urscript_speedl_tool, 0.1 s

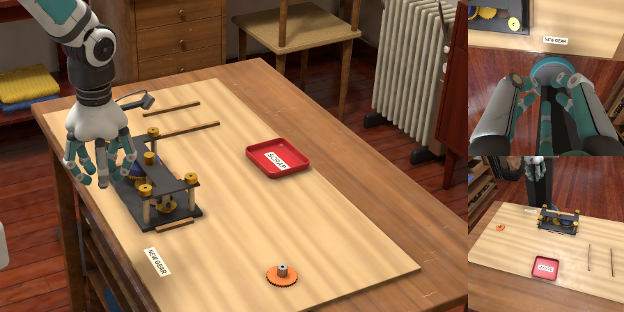R -227 764 1167, 0 100 0, -38 0 -93, 38, tips 0 -27 147, 26 -8 147, 16 22 146, -16 22 147, -26 -8 147. Base. Camera 1748, 1 53 85, 100 -1 0

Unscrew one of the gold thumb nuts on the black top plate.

speedl(in_tool([0.002, -0.005, 0.002, 0.00, 0.00, 0.00]), a=5)
rq_move(194)
set_thumb([0.000, 0.000, 0.000])
set_index([0.000, 0.000, 0.000])
set_middle([0.000, 0.000, 0.000])
set_ring([0.000, 0.000, 0.000])
set_little([0.000, 0.000, 0.000])
set_base([0.137, 0.250, -0.09])
